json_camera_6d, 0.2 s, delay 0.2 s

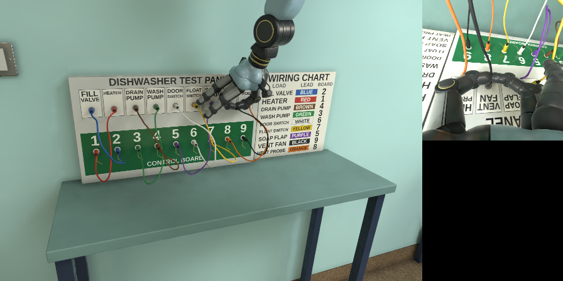R 73 -106 956, -34 66 67, -87 6 -49, 0, tips 0 -14 157, 30 109 168, 0 6 159, -30 111 168. Camera 450, 3 -94 -34
{"arm": {"position": [0.073, -0.106, 0.956], "rotation": [0.366, 0.746, -0.557, -0.868, 0.058, -0.493], "gripper": 0.000, "thumb": [0.000, -0.014, 0.157], "index": [0.030, 0.109, 0.168], "middle": [0.000, 0.006, 0.159], "ring": [-0.030, 0.111, 0.168]}}

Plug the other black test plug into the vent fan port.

{"arm": {"position": [0.071, -0.111, 0.961], "rotation": [0.365, 0.745, -0.559, -0.869, 0.057, -0.492], "gripper": 0.000, "thumb": [0.000, -0.011, 0.155], "index": [0.030, 0.109, 0.169], "middle": [0.000, 0.000, 0.156], "ring": [-0.030, 0.108, 0.170]}}
